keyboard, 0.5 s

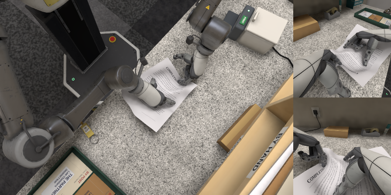R 63 933 245, 38 85 37, 61 7 -79, 74, tips 9 -10 133, 16 112 134, 7 47 80, -11 44 71. L 120 918 330, -58 79 20, -24 -40 89, 56, tips 11 -2 134, 16 -100 135, 7 -47 80, -11 -43 72. Camera 953, -1 97 23, 100 1 0

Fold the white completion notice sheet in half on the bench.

R> a2 r7 w3 k7 q1 l7 x5 thumb 0 3 1 index 0 -6 1
